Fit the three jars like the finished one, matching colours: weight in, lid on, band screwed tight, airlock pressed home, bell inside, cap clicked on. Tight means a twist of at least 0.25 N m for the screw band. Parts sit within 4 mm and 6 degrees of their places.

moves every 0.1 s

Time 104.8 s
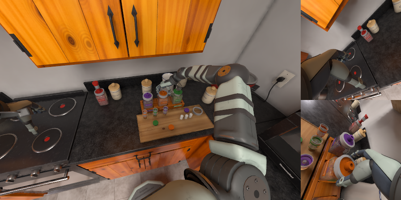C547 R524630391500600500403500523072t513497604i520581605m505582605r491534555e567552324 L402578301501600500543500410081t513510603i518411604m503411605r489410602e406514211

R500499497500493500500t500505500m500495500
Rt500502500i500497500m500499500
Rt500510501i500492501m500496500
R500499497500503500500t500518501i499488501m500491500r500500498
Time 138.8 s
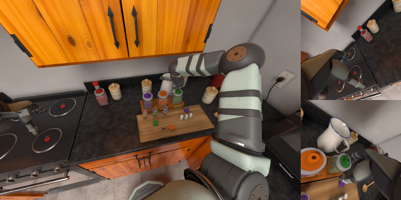C547 R544618385500600500551500586056t513509605i520585606m505571605r492534556e561532316 L402578301501600500543500410081t513510603i518411604m503411605r489410602e406514211

R489496485500482500500t499500500i500497500m500498500r499500500
R489496484500482500500i500497499r500500501
R489496484500482500500t500498500i500493499r501500500
R489496485500483500500
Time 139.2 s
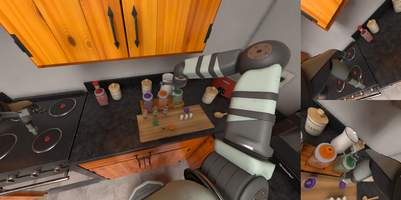C547 R539617380500600500529500596052t512510605i520580607m505570605r491534556e569530311 L402578301501600500543500410081t513510603i518411604m503411605r489410602e406514211

R489497485500483500500i500494499
R488499485500482500500i500497500
R489502485500482501500i500496500
R489505485500483501500i501500500
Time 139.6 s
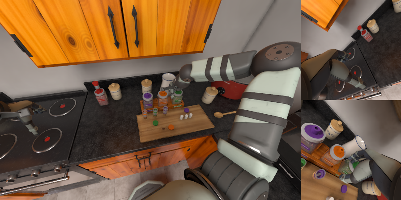C547 R534617373500600500499500600049t513509604i520573606m505570605r492534556e576530308 L402578301501600500543500410081t513510603i518411604m503411605r489410602e406514211

R488512484500488500500t500511499i500496500m500495499r500500499e507508502
R488521483500494500500t500501500i500499500m500499500r499500500e499510508
R490533487500497500500t500501500e493514515
R494540493t500495501i500499500e490518519
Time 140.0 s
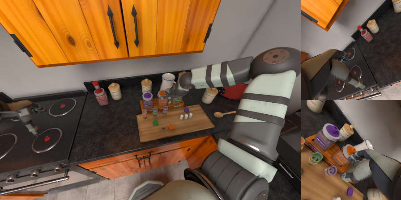C547 R528626367500600500486500599044t513513604i520571606m505568605r491534555e576534311 L402578301501600501543500410081t513510603i518411604m503411605r489410602e406514211

R498534496t500497500e491517517
R500522498m500501500e494512511
R501510498e497507505
R501502498e499503502
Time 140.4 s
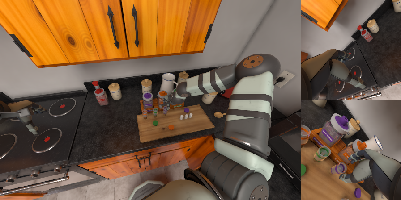C547 R528637366500600500486500599046t513510604i520570606m505569605r491534555e574539315 L402578301501600500543500410081t513510603i518411604m503411605r489410602e406514211

hold
hold
hold
hold
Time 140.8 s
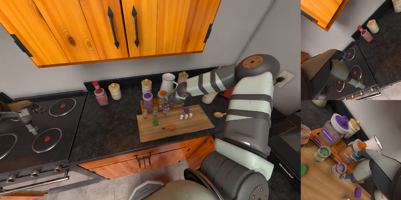C547 R528637366500600500486500599047t513510604i520570606m505569605r491534555e574539316 L402578301501600501543500410081t513510603i518411604m503411605r489410602e406514211

R500499500
hold
hold
hold
R500509501t500504500i500497500m500497500
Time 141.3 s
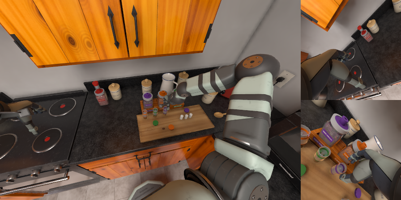C547 R528637366500600500486500599047t513510604i520570606m505569605r491534555e574539316 L402578301501600500543500410081t513510603i518411604m503411605r489410602e406514211

R499518502t500505500i500496500m500495500
R500518501t500505500i500495500
R500514500t500504500i500495500m500495500
R500509499t500504500i500494500m500495500
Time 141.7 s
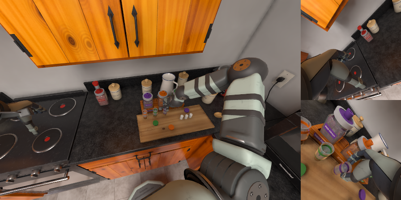C547 R528644367500600500486500599038t513514604i520565606m505565605r491534555e572544319 L402578301501600500543500410081t513510603i518411604m503411605r489410602e406514211

R500504499t500504500i500494500m500495500
R500502498t500504500i500494500m500495500
Rt500504500i500494500m500495500
Rt500506499i500496499m500497499
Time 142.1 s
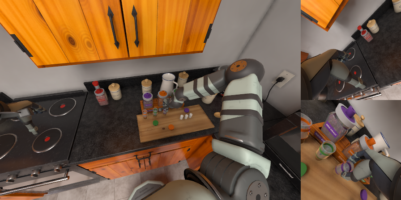C547 R528646367500600500486500599029t513517605i520559606m505559605r491534555e572545320 L402578301501600501543500410081t513510603i518411604m503411605r489410602e406514211

Rt502522494i499489497m500491497r501500498
R501498499t504536485i498482494m499484493
R501492499t505540481i497480492m499482491r500500497
R500482499t505539481i497478492m499480491
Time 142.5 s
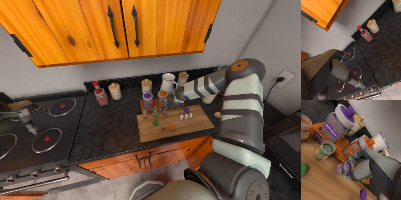C547 R528645367500600500486500599025t513520604i521558605m504558605r492534553e572544319 L402578301501600500543500410081t513510603i518411604m503411605r489410602e406514211

R497469500r500500498
R493458502r500500498
R485455507500501500500r500500498
R478456511e482480494
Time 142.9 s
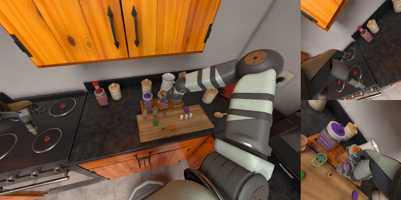C547 R524629369500600500486500599024t512521604i523557605m503558605r492534551e571534314 L402578301501600501543500410081t513510603i518411604m503411605r489410602e406514211

R473459514500502500500m501480491r500500498e477483496
R472461514e473485497
R471461515500501499500i494478491r500501498e471486497
R470463515500501500500
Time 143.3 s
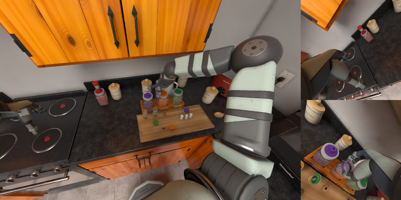C547 R512611376500600500488500599024t512521604i522557605m504558605r491534549e561527312 L402578301501600500543500410081t513510603i518411604m503411605r489410602e406514211

R467475516500502500500
R465489518r500501499
R471500515
R482505509
